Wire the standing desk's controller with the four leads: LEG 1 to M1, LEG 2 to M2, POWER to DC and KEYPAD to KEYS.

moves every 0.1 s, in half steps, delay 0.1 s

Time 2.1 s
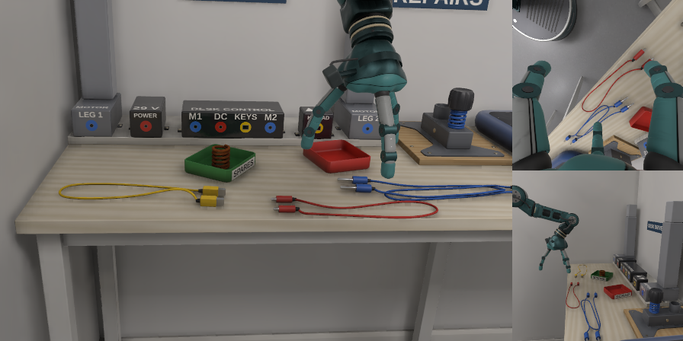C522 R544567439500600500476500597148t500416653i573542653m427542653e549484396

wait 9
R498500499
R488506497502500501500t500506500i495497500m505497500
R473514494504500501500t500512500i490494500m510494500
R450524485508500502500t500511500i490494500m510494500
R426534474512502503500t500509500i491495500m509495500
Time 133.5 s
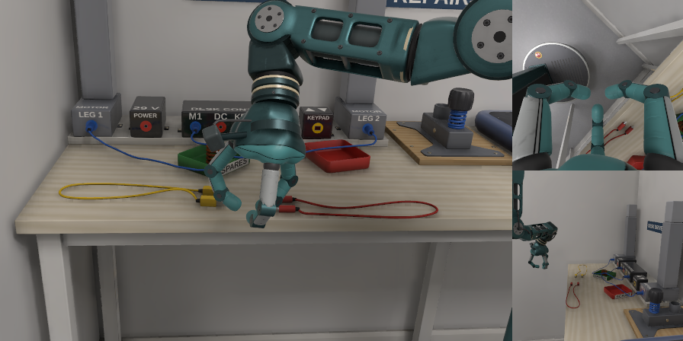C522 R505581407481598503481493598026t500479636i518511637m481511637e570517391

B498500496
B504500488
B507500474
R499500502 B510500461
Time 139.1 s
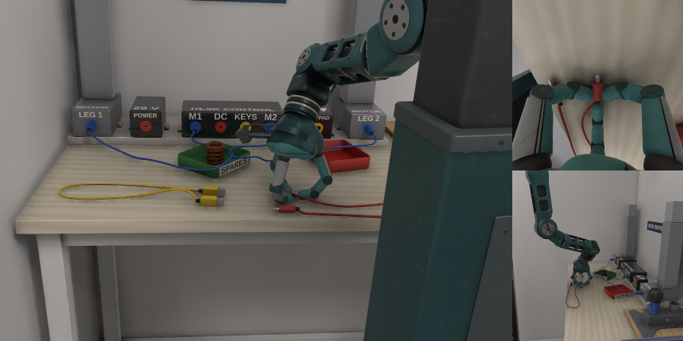C522 R521603467500600500553500585016t500484636i514508636m485508636e556518428

Rt500504497i494496496m506496496
Ri493496496m507496496
hold
hold
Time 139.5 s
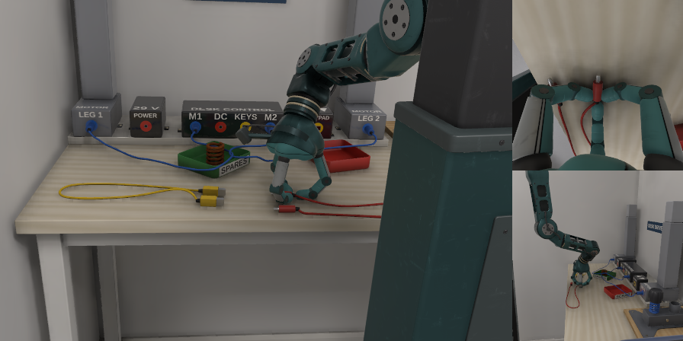C522 R521603467500600500553500585012t500485635i512507635m488507634e556518428

R500482500t500504499
R498460501500502500500t500502500i497498499m502499499
R485440508502512501500m503498499
R475426515502524501500t500503499i496498498
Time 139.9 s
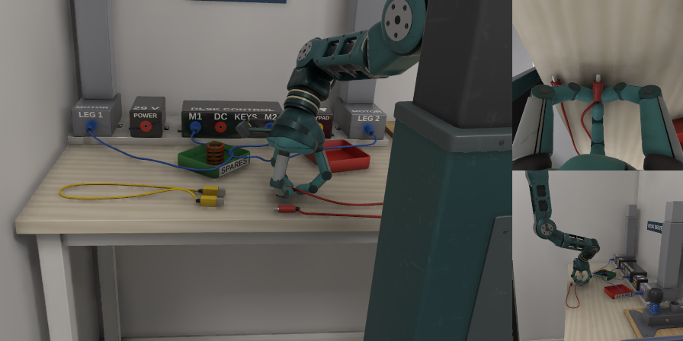C522 R520597467500600500555500584013t500485636i512507635m488507635e557518425

R462410524502536501500m504498498
R451398533504544501500t500504498i495497497m505497497
R435402543506548502500t500505497i494496496
R420416551506548502500m506497496
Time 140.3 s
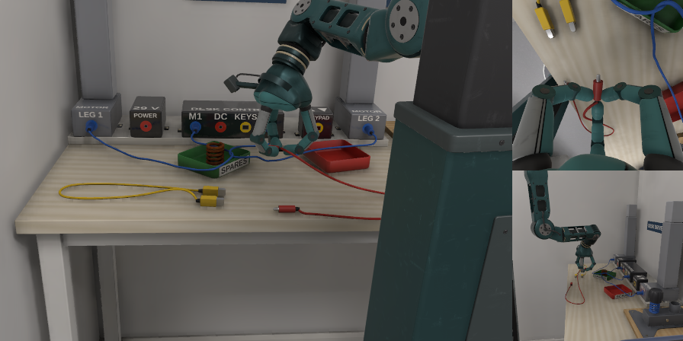C522 R511577473500600503576498565012t500485636i512507635m488507635e556518427

R407436560505550504500
R399452566505550504500
R395464567505550506500t500504498i494497497m505497497
R392472568505550506500t500505497i493496496
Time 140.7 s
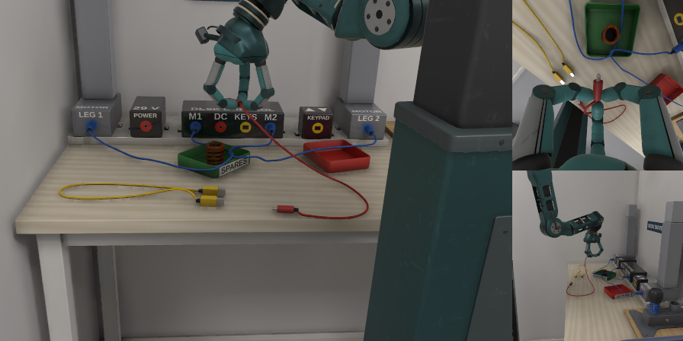C522 R490564487500600507595498533012t500485636i512507635m488507635e545515439

R392478570505550506500
R392482570507548506500m506497496
R392486568506548508500
R397488568506548508500
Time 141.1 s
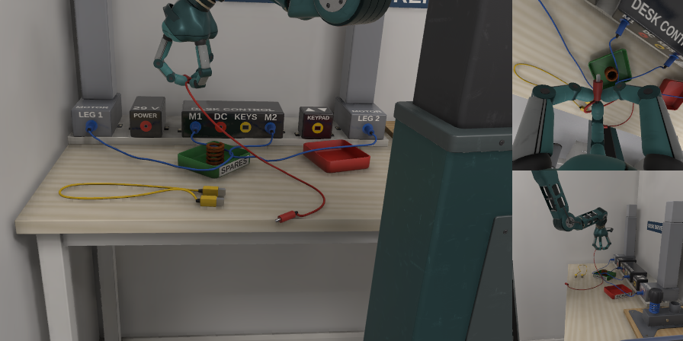C522 R466559502500599510600501496012t500485636i512507635m488507635e529508451

R411488561507542506500
R427490549505532506500
R448494535503524505500
R470496523503516503500
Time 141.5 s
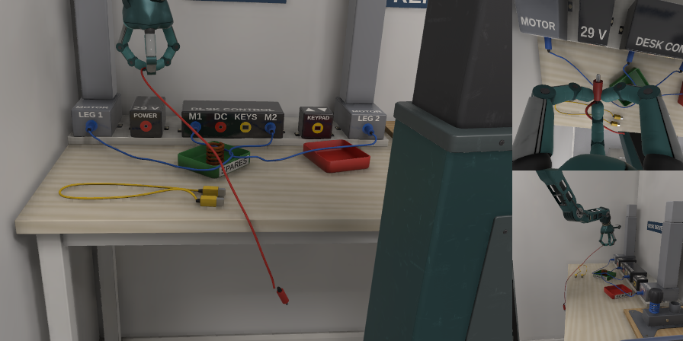C522 R447556514499599513594506468012t500485636i512507635m488507635e514496459

R486498511
R497500503502502501500t500503499i496497498m504498498
R502500501
hold
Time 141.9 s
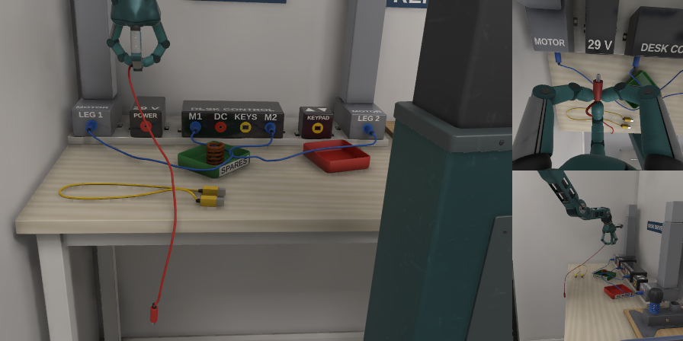C522 R444556516498599514593507463012t500485636i512507636m488507635e513495460

Rt500504498i495497497
hold
R500506500
R500518500e500518500
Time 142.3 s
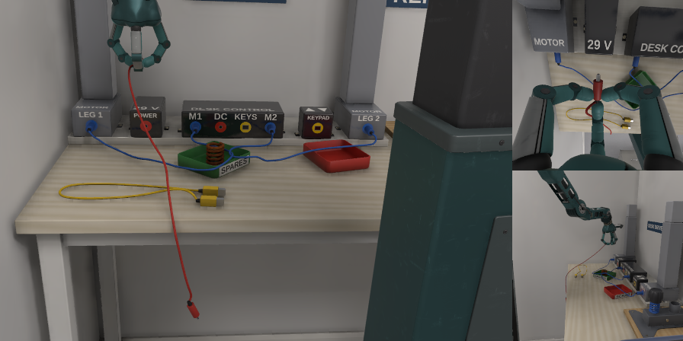C522 R444556516498599514593507463012t500485637i512507636m488507636e513495460

R500530500e500536500
R502540501e502544501
R500548500e500542500
R500552500e500540500
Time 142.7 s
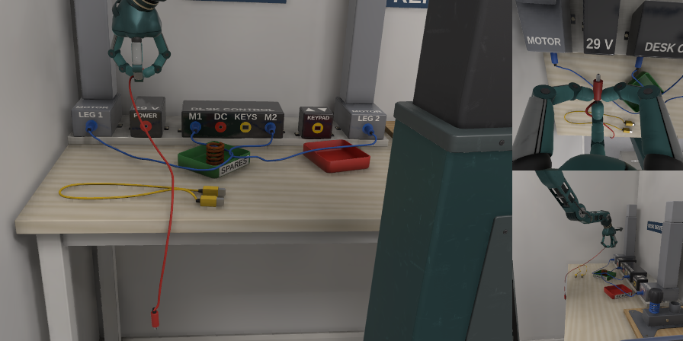C522 R445564516498599514593507463012t500485637i512507636m488507636e513503460

R500546500e500540500
R500540500e500540500
R500540500e500540500
R500540500e500540500
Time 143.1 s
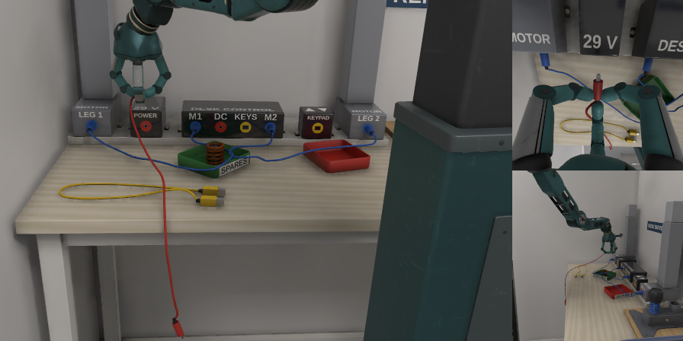C522 R445574516498599514593507463012t500485637i512507636m488507636e513512460

R500538500e500540500
R500538500e500540500
R500538500e500540500
R500538500e500540500
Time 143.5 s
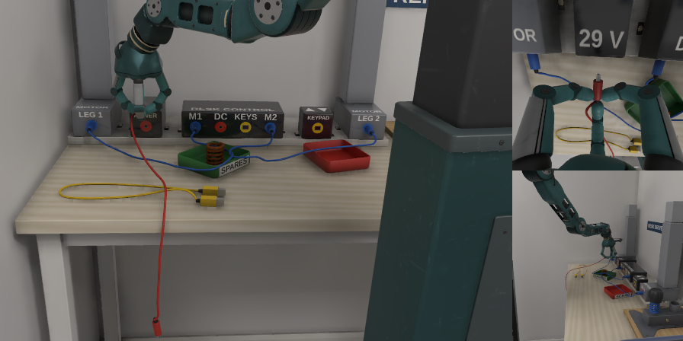C522 R444583516498599514593507463012t500485637i512507636m488507636e513521460

R500538500e500540500
R500538500e500540500
R500534500e500542500
R500524500e502538499
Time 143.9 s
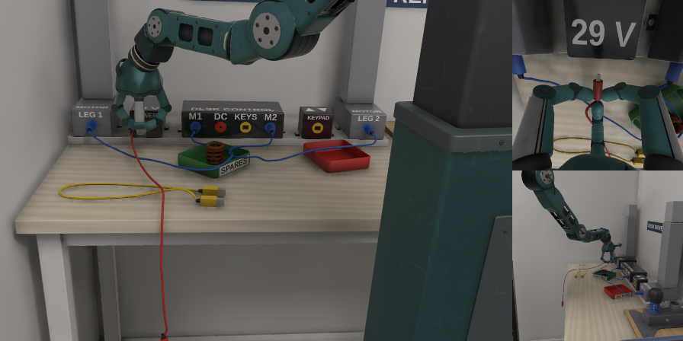C522 R444592516498599514593507463012t500485637i512507636m488507636e513530460

hold
hold
hold
hold
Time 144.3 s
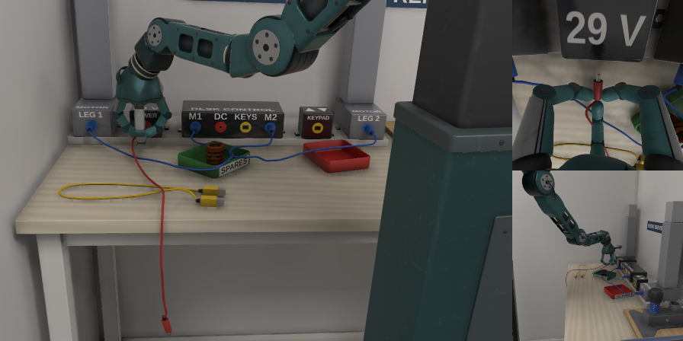C522 R444593516498599514593507463012t500485637i512507636m488507636e513532460

hold
hold
hold
hold
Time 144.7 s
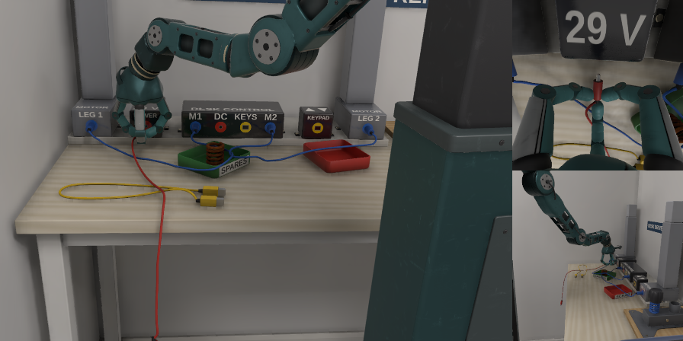C522 R444594516498599514593507463012t500485637i512507636m488507636e513532460

hold
hold
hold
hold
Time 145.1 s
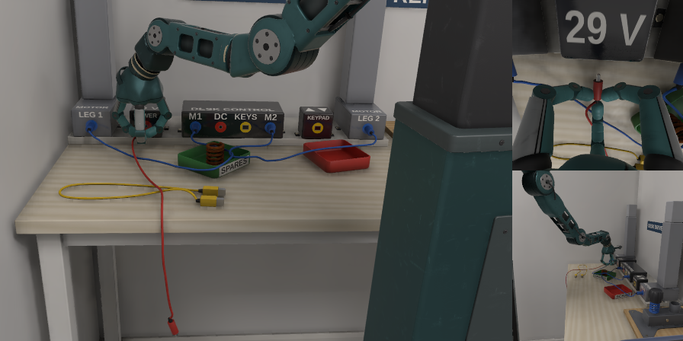C522 R444594516498599514593507463012t500485637i512507636m488507636e513532460

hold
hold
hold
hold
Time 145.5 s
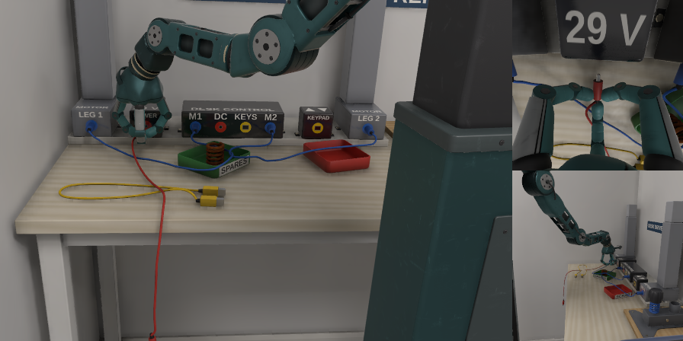C522 R444594516498599514593507463012t500485637i512507636m488507636e513532460

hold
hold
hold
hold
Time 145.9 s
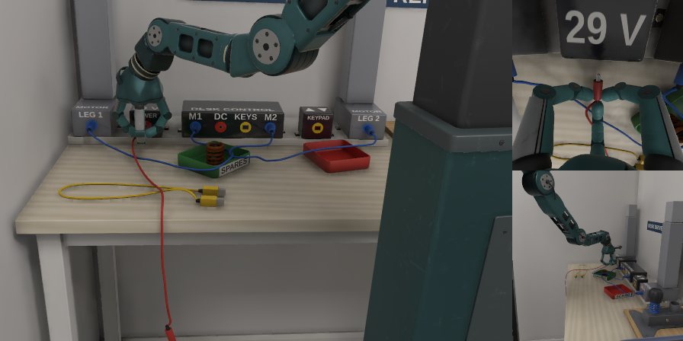C522 R444594516498599514593507463012t500485637i512507636m488507636e513532460

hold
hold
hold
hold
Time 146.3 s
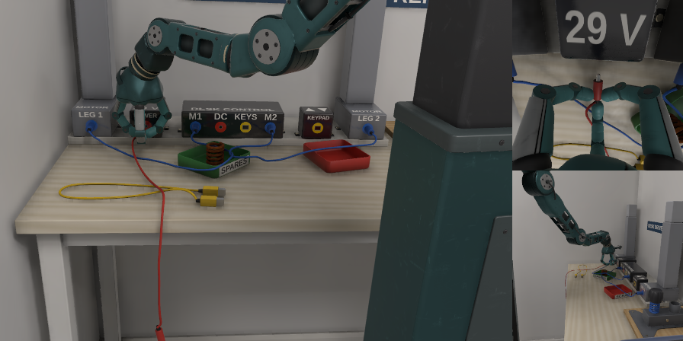C522 R444594516498599514593507463012t500485637i512507636m488507636e513532460

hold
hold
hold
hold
